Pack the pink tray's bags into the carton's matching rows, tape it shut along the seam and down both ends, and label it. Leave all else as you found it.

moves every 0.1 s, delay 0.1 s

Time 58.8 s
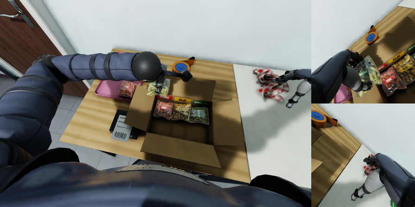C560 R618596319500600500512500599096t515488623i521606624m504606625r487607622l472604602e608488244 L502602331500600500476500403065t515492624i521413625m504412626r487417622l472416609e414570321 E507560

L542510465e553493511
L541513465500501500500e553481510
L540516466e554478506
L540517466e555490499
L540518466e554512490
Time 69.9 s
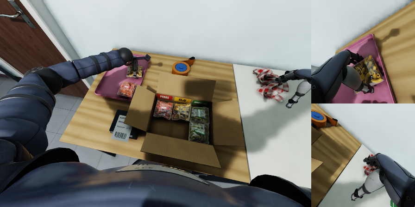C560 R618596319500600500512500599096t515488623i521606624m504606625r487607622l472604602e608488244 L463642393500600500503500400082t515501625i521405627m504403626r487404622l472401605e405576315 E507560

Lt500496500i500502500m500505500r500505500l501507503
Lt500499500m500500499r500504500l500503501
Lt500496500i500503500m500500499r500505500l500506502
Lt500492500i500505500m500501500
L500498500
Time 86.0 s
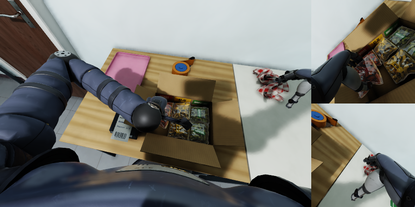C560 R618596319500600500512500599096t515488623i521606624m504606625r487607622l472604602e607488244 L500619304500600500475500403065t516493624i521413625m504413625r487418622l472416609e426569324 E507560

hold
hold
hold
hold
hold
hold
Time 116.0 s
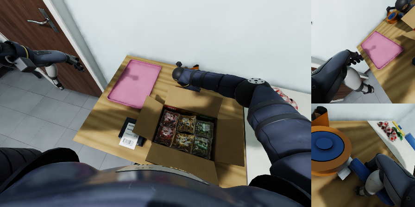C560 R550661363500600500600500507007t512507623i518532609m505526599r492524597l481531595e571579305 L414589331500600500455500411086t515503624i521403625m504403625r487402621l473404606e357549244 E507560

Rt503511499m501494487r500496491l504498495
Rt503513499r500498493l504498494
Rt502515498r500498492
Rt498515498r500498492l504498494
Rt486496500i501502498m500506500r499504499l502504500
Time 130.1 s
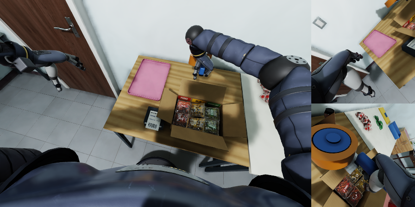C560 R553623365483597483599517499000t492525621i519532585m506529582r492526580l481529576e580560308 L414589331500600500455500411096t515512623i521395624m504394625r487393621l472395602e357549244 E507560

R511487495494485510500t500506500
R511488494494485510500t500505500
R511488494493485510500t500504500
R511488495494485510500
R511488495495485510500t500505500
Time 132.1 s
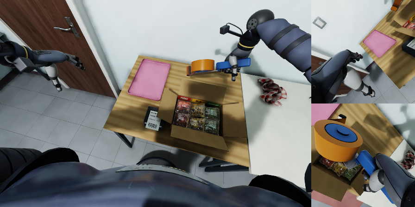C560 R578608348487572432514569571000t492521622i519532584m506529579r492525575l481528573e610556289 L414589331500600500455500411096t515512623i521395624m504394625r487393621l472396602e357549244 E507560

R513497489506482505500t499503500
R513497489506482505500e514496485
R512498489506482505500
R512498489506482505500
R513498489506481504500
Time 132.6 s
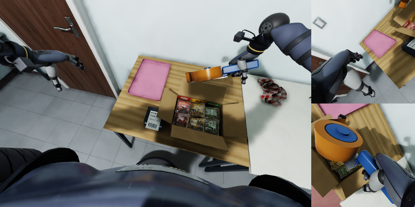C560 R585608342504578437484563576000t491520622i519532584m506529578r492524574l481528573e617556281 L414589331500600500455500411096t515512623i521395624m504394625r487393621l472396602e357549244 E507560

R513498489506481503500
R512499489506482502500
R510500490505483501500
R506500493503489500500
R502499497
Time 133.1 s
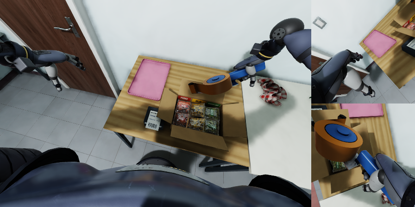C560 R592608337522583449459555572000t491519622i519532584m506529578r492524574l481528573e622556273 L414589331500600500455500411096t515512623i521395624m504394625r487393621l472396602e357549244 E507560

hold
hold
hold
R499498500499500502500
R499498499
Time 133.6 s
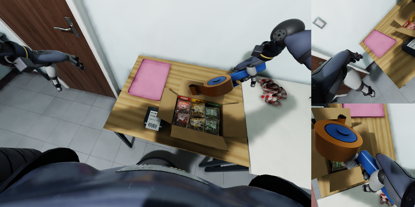C560 R593608337523583450458555572000t491519622i519532584m506529578r492524574l481528573e623556271 L414589331500600500455500411096t515512623i521395624m504394625r487393621l472396602e357549244 E507560

R499499499
hold
hold
hold
R504499495503492500500
R508500491505485498500
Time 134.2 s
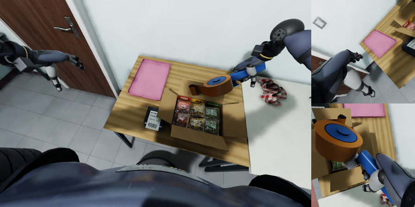C560 R593608337524583450457555571000t491519622i519532584m506529578r492524574l481528573e623556272 L414589331500600500455500411096t515512623i521395624m504394625r487393621l472396602e357549244 E507560

R511501489505482497500 L500499498
R511502488505482496500 L500499498
R511502488505481497500
R511502489505481497500
R511502489504482496500
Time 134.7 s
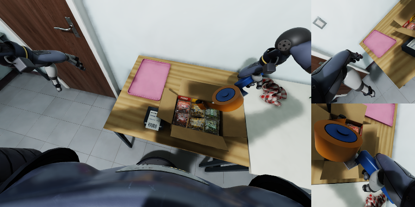C560 R599610332545584470439553559000t491519622i519532584m506529578r492524574l481528573e627555264 L414589331500600500455500411096t515512623i521395624m504394625r487393621l472396602e357549244 E507560

R510502489504482496500
R510502489503482496500e506496483
R510503489502482495500e505495485
R509504490502483493500e504496487
R509505490501483493500 L501501500
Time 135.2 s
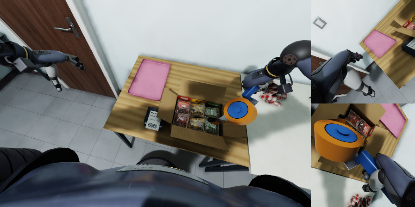C560 R606612327560580493429557540000t491519622i519532584m506529578r492524574l481528573e630554254 L414589331500600500455500411096t515512623i521395624m504394625r487393621l472396602e357549244 E507560

R509505490500483492500 L508505501500503500500
R509505490500483492500 L518511502501507500500
R509505490500483492500 L530517504502511500500
R509505490500482492500 L539522506502513500500
R510505490500482492500 L545525507502515499500
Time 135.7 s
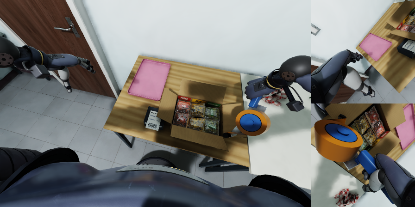C560 R611615323571568517430568519000t491519622i519532584m506529578r492524574l481528573e632553247 L423594332500600502445501417096t515512623i521395624m504394625r487393621l472396602e357548249 E507560

R510506491500483492500 L546526507502516499500
R510506490500483492500 L546526506503516499500
R510506490500483491500 L546526506503516499500
R510506490500483491500 L545525506503516499500
R509507491499483491500 L545525507502516500500e519504547
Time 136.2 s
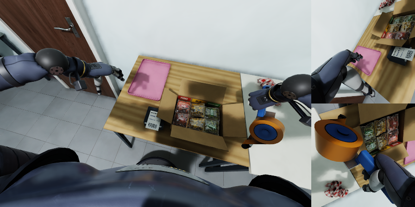C560 R617618319572555542439579500000t492519622i519532584m506529578r492524574l481528573e633552237 L448608336502600505423505437096t515512623i521395624m504394625r487393621l472396602e361549272 E507560

R509509491498483490500 L545526507502515500500
R509510491498483490500 L546525507503515499500
R510511491497484490500 L546526506503516499500
R509511491497484489500 L545526507503516499500
R509512491497484489500 L545526507502516499500
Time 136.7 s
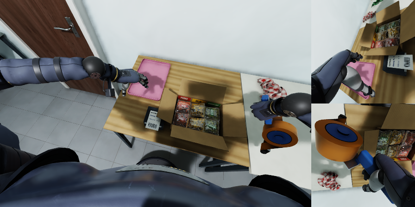C560 R622623316565543562458589482000t492519622i519532584m506529578r492524574l481527572e634551229 L472622340504600508408507462096t515512623i521395624m504394625r487393621l472396602e375553296 E507560

R509512492497484489500 L545525507502516499500
R510512492497484489500 L545525507503516499500e542511532
R510512492497483489500 L545525506503516499500
R510511492498483488500 L543524506503515499500
R510511491498484488500 L539523505502513500500
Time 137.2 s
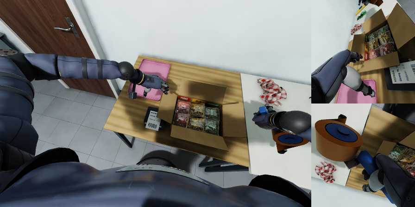C560 R626630312551534579483594471000t492520622i519532584m506529578r492524574l481527572e633549224 L497636343508599510401509491096t515512623i521395624m504394625r487393621l472396602e396560314 E507560

R510511491497484489500 L530517505502510499500
R510511492497484489500 L521512503501508499500
R510510493498484489500 L510505502
R508509493498485489500 L502501500501501500500
R506507494498489491500
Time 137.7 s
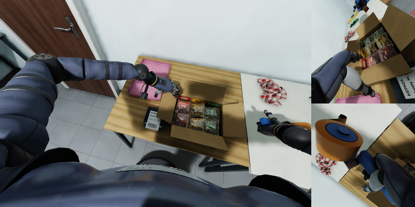C560 R631636309531527591511594468000t492520622i519532584m506529578r492524574l481527572e633547220 L509643345510599511401510506096t515512623i521395624m504394625r487393621l472396602e411568320 E507560

R504505495498493494500
R502502498498496496500
L499500500
R500499499499500498500
hold
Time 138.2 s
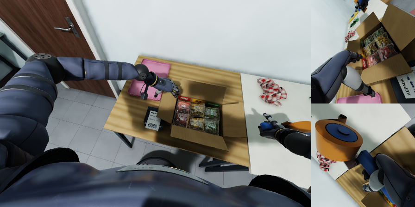C560 R633638308524527593521592468000t492520622i519532584m506529578r492524574l481527572e633547220 L509643345510599512401509505096t515512623i521395624m504394625r487393621l472396602e411568320 E507560

R499499499
hold
R499499500500500498500
L499500500
hold
L499500500
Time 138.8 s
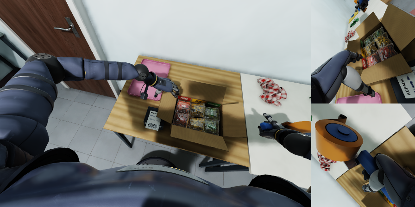C560 R633638308524526593521593469000t492520622i519532584m506529578r492524574l481527572e633547220 L509643345510599511401509505096t515512623i521395624m504394625r487393621l472396602e411568320 E507560

hold
hold
R500507500499500497500 L500508500
R499516500498499495500 L500518500
R498524500498499494500 L501526500
R498526500498498493500 L502528501e509515498
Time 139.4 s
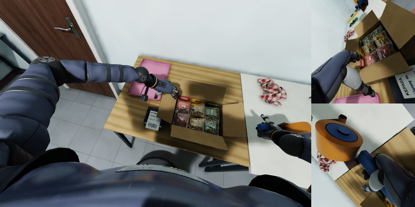C560 R633642308524526593525591468000t492520622i519532584m506529578r492524574l481527572e633549223 L509648346510599511401509505096t515512623i521395624m504394625r487393621l472396602e412570320 E507560

R496526500497498493500 L504527500e512515499
R494521501498499493500 L506523498e511514498
R489512502 L509514497e511510500
R486502502499500497500 L512504497e512502503
R485492503 L514492496
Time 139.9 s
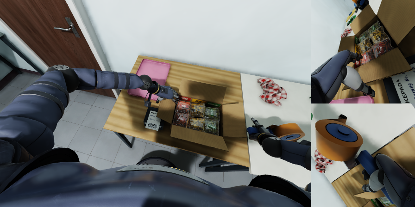C560 R629653309525525594533589467000t492520622i519532584m506529578r492524574l481527572e633558231 L513659345510599511401509505096t515512623i521395624m504394625r487393621l472396602e417578318 E507560

R484484504 L515484496
R479480505 L519481495
R474479506499500499500 L522481495
R470481508e500501510 L525483496t501497501
R468483509e499504516 L527485496t501496501
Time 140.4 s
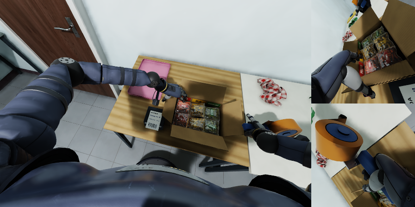C560 R619645311524526593534588467000t492520622i519532584m506529578r492524574l481527572e633558232 L523651343510599512401509505096t515515622i521395624m504394625r487393621l472396602e423573322 E507560

R466485510 L529488496
R466489509 L529491497t500496501
R465495509 L529493497e526496503
R465502509 L530494497e528497502
R466509508 L530498496e529501500
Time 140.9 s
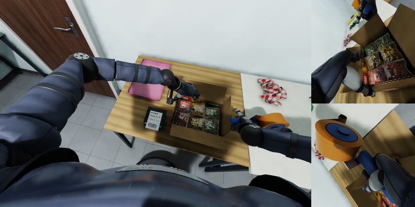C560 R601640316524526593534588467000t492520622i519532584m506529578r492524574l481527572e632562242 L538646341510599511401509505096t516512623i521395624m504394625r487393621l472396602e436571324 E507560

R469515507 L529504496e528506497
R472520507 L528509497t499496501e529509495
R475522506 L527512498e529512493
R481523504 L526516498t499495501e527517490
R488523502 L524520498e524525485
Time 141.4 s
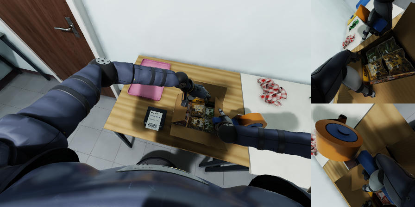C560 R587649320525526593533588467000t492519622i519532584m506529578r492524574l481527572e625575257 L553649340510599511401509505096t515513622i521395624m504394625r487393621l472396602e451574322 E507560

R493519501 L521522499e522529482
R496514501 L518522499e522527481
R499508500 L513522499e517524481
R500503500 L508521499e513522483
L505519499
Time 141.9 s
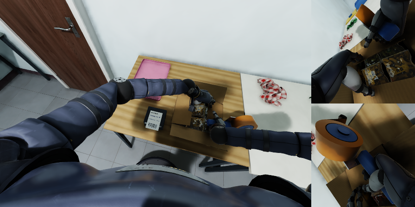C560 R584657321525526593533588467000t492519622i519532584m506529578r492524574l481527572e621581261 L562661339510599511401509505096t515510623i521394624m504394625r487393621l472396602e463587314 E507560

L503517499
L501512500t501498500m501501500
Li501500500
hold
hold
Lm500500501
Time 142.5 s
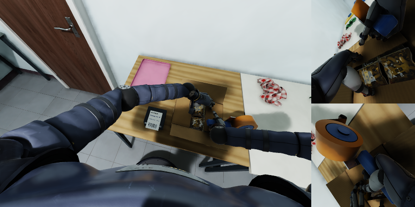C560 R584657321525526593533588467000t492519622i519532584m506529578r492524574l481527572e621581261 L564666339510599512401510506096t515509623i521394624m504394625r487393621l472396602e467592309 E507560

hold
hold
Lt501499501
hold
hold
Lt502499500
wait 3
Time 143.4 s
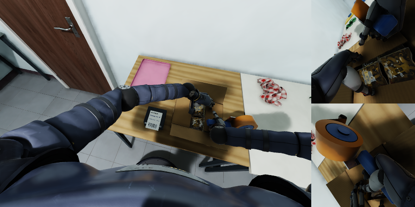C560 R584657321525526593533588467000t492519622i519532584m506529578r492524574l481527572e621581261 L564666339510599512401510506096t515509623i522394624m504394626r487393621l472396602e467592309 E507560

hold
hold
hold
hold
hold
Lm500500499
hold
hold
Li499500500
hold
Lm500501501
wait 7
Lt502499501
hold
Lt502499500
R500492499
R500482499 Lt502499500
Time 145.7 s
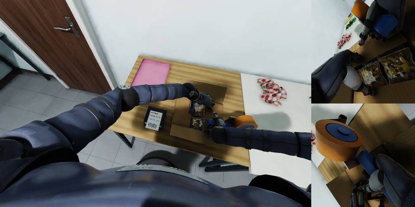C560 R584657321525526593533588467000t492519622i519532584m506529578r492524574l481527572e620581261 L564666339510599512401510506096t516509623i521394624m504394625r487393621l472396602e467592309 E507560

R498472491501499499500
R495466479503497498500
R491466465504495498500
R489470457506494498500 Lm500500501
R488477452507494498500
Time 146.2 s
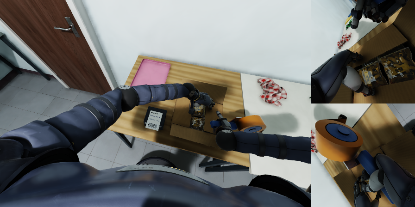C560 R581643313521522595535589472000t492519622i519532584m506529578r492524574l481527572e625575254 L564666339510599512401510506096t516509623i521394624m504394625r487393621l472396602e467592309 E507560

R487483450508493498500
R487491449509492497500 Lt501499500
R487498448510491497500
R487506451511490498500e496516476
R488514457511490498500e494519475
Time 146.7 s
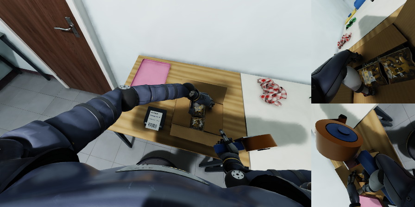C560 R574635286508507599539592491000t492519623i519532584m506529578r492524574l481527572e628577241 L564666339510599512401510506096t516509623i521394624m504394626r487393621l472396602e467592309 E507560

R492523470509492498500 Lm500501500
R496531486506494498500 Lt501498501
R499534499504496498500
R501533506503497498500
R503524510 Lt501499500m500500499
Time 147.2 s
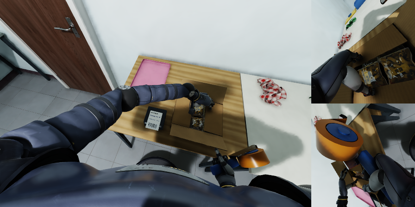C560 R570648273495491599540591510000t492519623i519532584m506529578r492524574l481527572e623588235 L564666339510599512401510506096t516509623i521394624m504394626r487393621l472396602e467592309 E507560

R504512514 Lt500499500
R505498517
R505488518 Li501500500
R505481520498501498500
R506479523497503499500 Lm501501501
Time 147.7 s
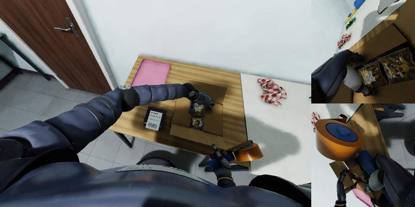C560 R572653280494490599540591512000t492519623i519532584m506529578r492524574l481527572e623588237 L564666339510599512401510506096t516509623i521394624m504393625r487393621l472396602e467592309 E507560

R506480527496505499500 Lt500499500
R506484530494506498500e505488511
R506489533492507498500e503491514
R507494534491507499500e501493515 Lt500498500
R507498534490507499500 Lt500499500
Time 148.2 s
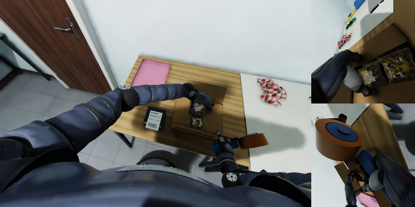C560 R576644294503499600541591500000t492520623i519532584m506529578r492524574l481527572e626581241 L564666339510599512401510505096t516509623i521394624m504394625r487393621l472396602e467592309 E507560

R507500535488507499500
R507503534487507500500
R507507534486507501500
R506511532485508501500
R505515529484508501500
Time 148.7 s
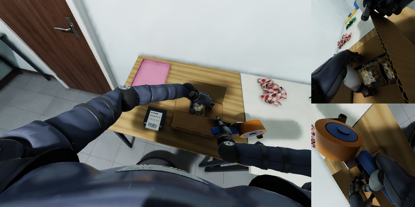C560 R581646311516519597537590476000t492520623i519532584m506529578r492524574l481527572e625578250 L564666339510599512401510505096t515509623i521394624m504394625r487393621l472396602e467592309 E507560

R504518524486507502500
R503519519488505502500 Lm499500500
R502519514491504501500 Lt502499500
R501519509495502500500
R501515505 Lm500499500
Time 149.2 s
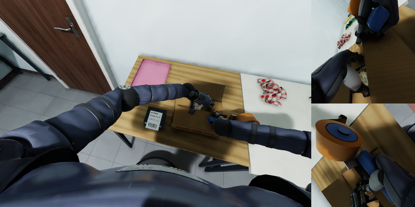C560 R584655321525541588530583453000t492519623i519532584m505529578r492524574l481527572e622580259 L564666339510599512401509506096t515509623i521394624m504394625r487393621l472396602e467592309 E507560

hold
Lt502500501
hold
hold
Lt502500500
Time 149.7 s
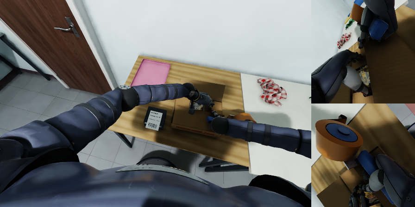C560 R584659323525542587529583452000t492519623i519532584m506529578r492524574l481527572e621581260 L564666339510599512401509506096t515508623i521394624m504393625r487393621l472396602e467592309 E507560

hold
Lt502500500
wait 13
Lt501500500
hold
hold
hold
hold
hold
hold
hold
hold
hold
hold
hold
L500490500
L499478502500499499500
L495470509499493499500t500501500
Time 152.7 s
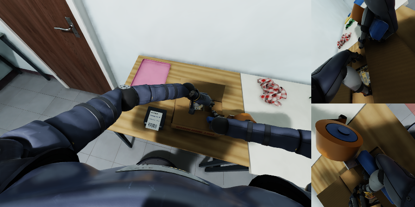C560 R584659322525542587529583452000t492519623i519532584m506529578r492524574l481527572e621582260 L564665339510599511401509505096t516508623i521394624m504393625r487393621l472396602e466591310 E507560

L491469516499488499500t499503500
L489474521499484498500t499503500e481493510
L488480524498482498500t499502500e484499505
L487484525498481498500
L487484525499481498500
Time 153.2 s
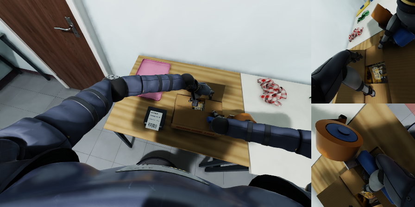C560 R584659322525542587529583452000t492519623i519532584m506529578r492524574l481527572e621581260 L559651347510599512402512483096t516512623i521394624m504393625r487393621l472396602e457586316 E507560

L487487524499480499500
L487489524498480499500
L487493524498481498500
L487497525499481498500
L487500525499481498500e501501500
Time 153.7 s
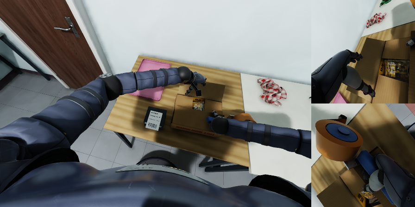C560 R584659322525542587529583452000t492519623i519532584m506529578r492524574l481527572e621582260 L552644361509599512415514450096t515512623i521394624m504393625r487393621l472396602e453586317 E507560

L487501524499481499500e502498501
L488500524499481499500e504499499
L488501524499481498500e506501498
L488502524499481498500
L487505523499482499500e509498499
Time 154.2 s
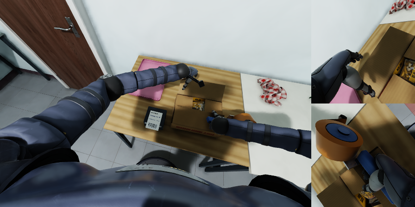C560 R584659322525542587529583452000t492519623i519532584m506529578r492524574l481527572e621582260 L546645374507599513438514423096t515512623i521394624m504393625r487393621l472396602e454587316 E507560

L490516518499486499500e512496500
L494528512500491499500e514500496
L496534504500495500500e514508491
L498532497e511511490
L497520490
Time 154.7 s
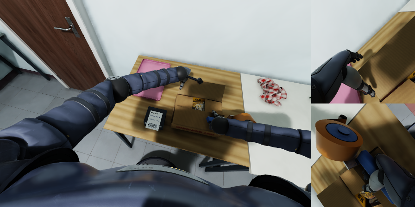C560 R584659322525542587529583452000t492519623i519532584m506529578r492524574l481527572e621582260 L541655382506599513457514411096t515512623i521394624m504393625r487393621l472396602e460587314 E507560

L496507485
L496494483
L496486481500501500500
L497481477499504500500i500503501e476502503
L499480473498507501500
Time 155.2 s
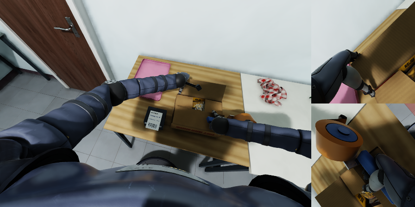C560 R584659322525542587529583452000t492519623i519532584m506529578r492524574l481527572e621581260 L539657375506599513457515411096t515512623i521391623m504393625r487393621l472396602e455590314 E507560

L501483469498510501500i500505502
L502486467498511501500i501505502
L501489466498512501500
L502492465498512502500i502505502
L502497465498513502500e489496503
